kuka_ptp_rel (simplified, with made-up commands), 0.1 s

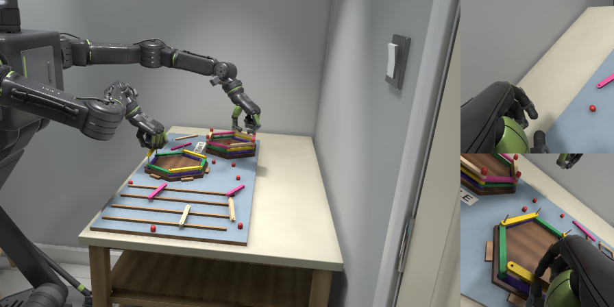R joints 69 -13 -93 93 31 -99 103, 374 186 71, 2 6 -100, 100 -1 2, 1, tips 17 35 106, 18 57 108, 6 45 62, -10 43 56, -22 42 51. L joints 89 36 -97 57 102 -47 -3, 674 238 138, -4 -11 -99, -93 37 0, 8, tips 17 -30 107, 18 -64 108, 6 -44 74, -10 -40 66, -21 -39 60. Torso joints 431. Base. Camera 760 -1135 557, -9 94 -34, 99 11 5

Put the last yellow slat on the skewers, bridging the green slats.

R: PTP_REL {A1 -0.58, A2 -0.02, A3 -0.55, A4 -0.42, A5 -0.55, A6 0.52, A7 0.16}
R: GRIP(0.5)
